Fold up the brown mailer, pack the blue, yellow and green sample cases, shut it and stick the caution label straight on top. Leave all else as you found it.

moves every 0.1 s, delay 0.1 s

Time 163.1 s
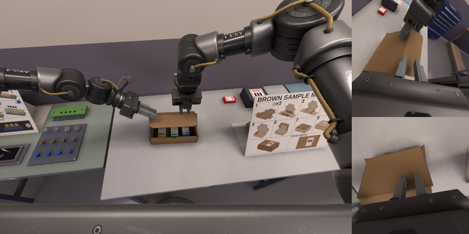C554 R511630352499600509600500507022e564534332 L483619340582557496512476404020e377547311 E500554

L517501504e522488513
L504500501503501502500e505496503
Le500500500
hold
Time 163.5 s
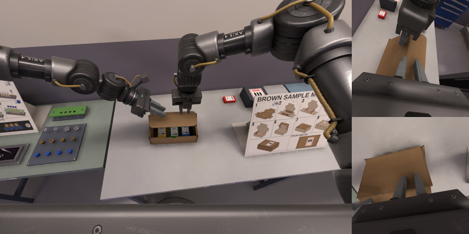C554 R511630352499600509600500507022e564534332 L489619342577564500507491401020e387541318 E500554

R500500499500500500540 L500500500500500500540
R501500499500500500540 L501505500499500500540
R501500499500500500540 L500511499499500500540
R500500500500500500540 L499514498499501500540
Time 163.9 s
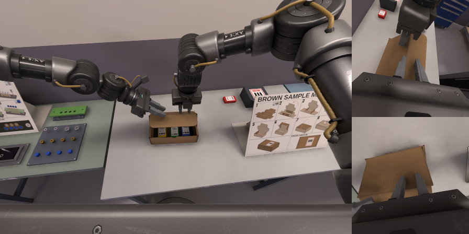C554 R511630352499600509600500507035e564534332 L489620342577564499507490401030e387541318 E500554

R497500504500500500540 L498514499502501500528e498514500
R491500521500501500539 L499513498506501500500e495517498
R483503538 L500512496509500500500
R477515544 L500508497507500500500
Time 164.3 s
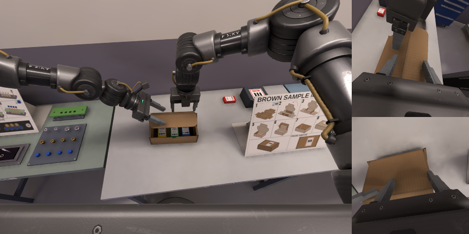C554 R509630357499600509600500506092e563534332 L489626341577564501506495400065e386547319 E500554

R474528539
R475537533
R478542528 L500502500501500501500
R485545515 L500508502506500501500
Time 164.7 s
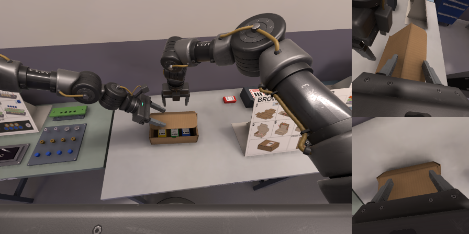C554 R500641371499600508600500506095e547544331 L489627341577564504506499400065e386549318 E500554

R493545503 L500515504509500501500
R499539497 L500520507
R500527497 L500520508501499500500
R501514499 L500520509497499500500
